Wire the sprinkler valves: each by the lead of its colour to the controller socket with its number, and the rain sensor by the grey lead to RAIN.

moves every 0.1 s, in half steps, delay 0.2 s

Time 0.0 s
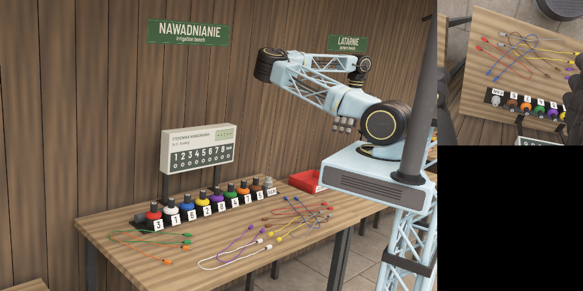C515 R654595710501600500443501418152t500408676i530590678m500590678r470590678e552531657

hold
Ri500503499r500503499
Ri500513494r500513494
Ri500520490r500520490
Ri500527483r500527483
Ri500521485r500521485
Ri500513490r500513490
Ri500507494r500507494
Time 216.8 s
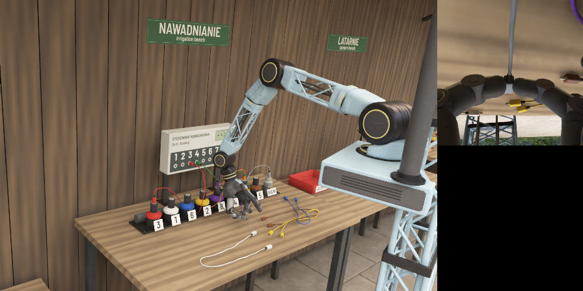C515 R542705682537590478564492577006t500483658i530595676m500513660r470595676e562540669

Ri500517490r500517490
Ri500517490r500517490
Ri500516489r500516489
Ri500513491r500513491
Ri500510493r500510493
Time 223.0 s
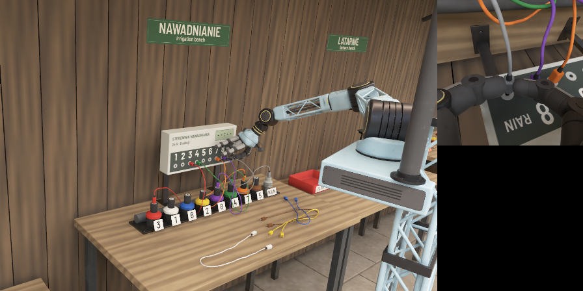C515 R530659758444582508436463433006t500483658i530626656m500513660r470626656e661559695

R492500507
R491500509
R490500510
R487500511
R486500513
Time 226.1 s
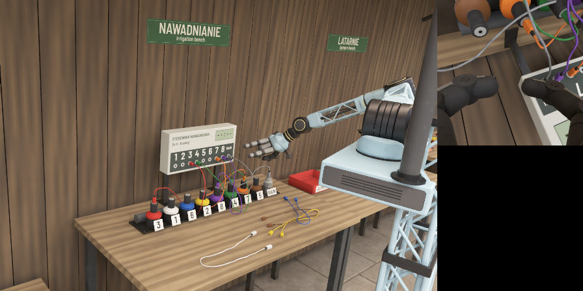C515 R566657756436572526431461438026t500474658i530625657m500524660r470625657e696550683

R528514494506508506500
R524514493506508506500
R527514492505508507500e440408511
R540520492505510507500e425412512
R557526494505514507500e437430507
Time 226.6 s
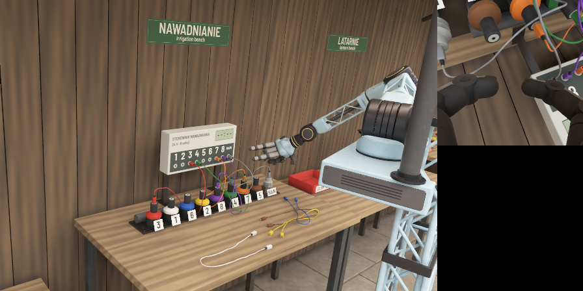C515 R573660754434567533430459442026t500474658i530625657m500524660r470625657e691536683

R565530494507518508500e461462504
R569538489505520507500e485490503
R585550489503526506500e488500505
R598564486501530503500
R605574486496534495500
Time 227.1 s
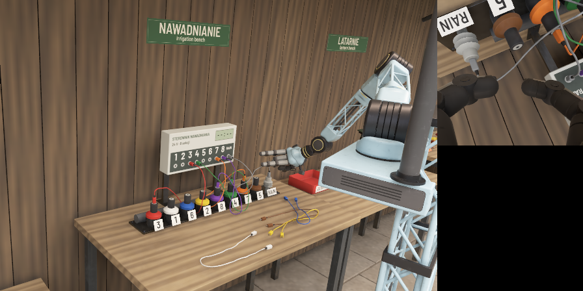C515 R590669753436561547424456452026t500474658i530625657m500524660r470625657e682527684

R603576485490534488500
R597580488485534481500
R590584493482536474500
R577584505480534469500
R558582515478532468500e367510533
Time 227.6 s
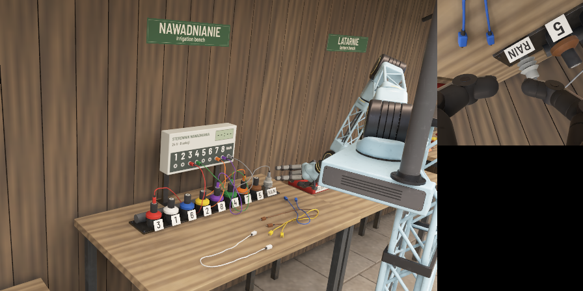C515 R616689750458571557410462480026t500474658i530625657m500524660r470625657e674530688

R521570529480528469500e360520529
R489558542484526471500e354526524
R467542546488518476500e348528517
R459532539491514484500
R470516522494508490500
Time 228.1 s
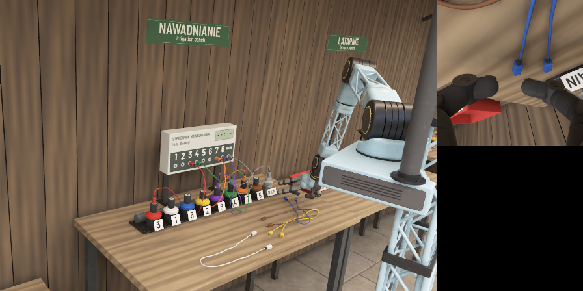C515 R623705757487584553402482504026t500474658i530625657m500524660r470625657e651534694

R485506508
R496500500
hold
hold
hold
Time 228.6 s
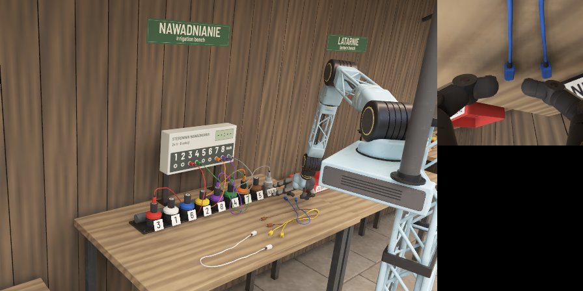C515 R619708761494586550401488509026t500474658i530625657m500524660r470625657e632537694

R496514498
R496526495502500501500
R496528495
R499518497
R500506500
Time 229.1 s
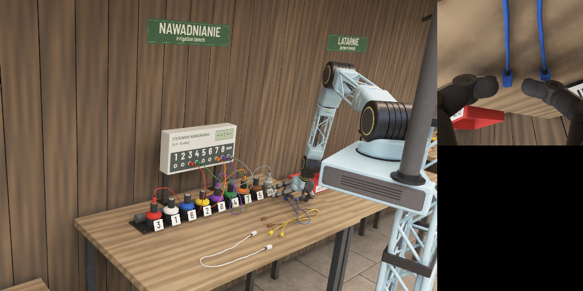C515 R618712761494586551401488509026t500474658i530625657m500524660r470625657e631541695

hold
hold
Rt500503500m500497500
Rt500505500m500495500
hold
Rt500504500m500495500
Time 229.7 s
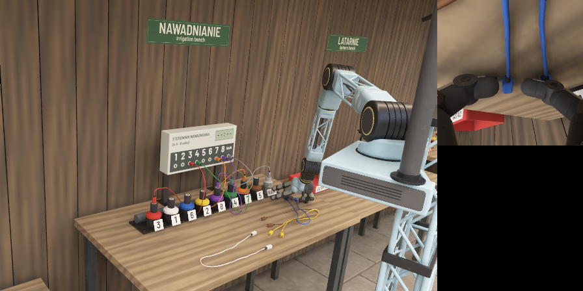C515 R618713761494586551401488508022t500476658i530625657m500521660r470625657e631542695

Rt500503500m500495500
Rt500503500m500495500
Rt500503500m500495500
Rt500504500m500499500
Rt500505497i500498502m500491495r500498501
Rt500511492i500495505m500480487r500495504
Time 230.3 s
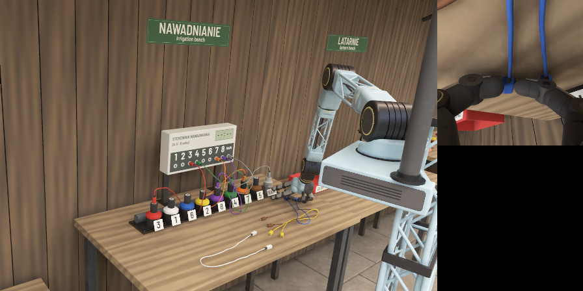C515 R618713761494586551401488508010t500481658i530625657m500515660r470625657e631542695

Rt500516489i500491508m500473481r500493506
Ri500491507r500492506
R500494500t500517490i500492506m500473483r500492506
R500486500i500492506r500492506
R500474500t500517489i500492505r500492505
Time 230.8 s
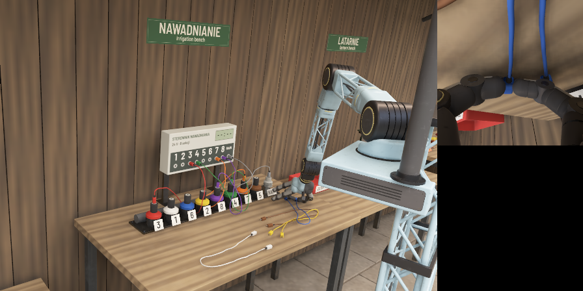C515 R618713761494586551401488508007t500482657i530615665m500513659r470616664e631541695

R500460500i500493505m500473482r500492505
R500460500i500495503r500492505
Ri500496502r500492505
R500494500i500499500r500493504
Ri500497501r500496502
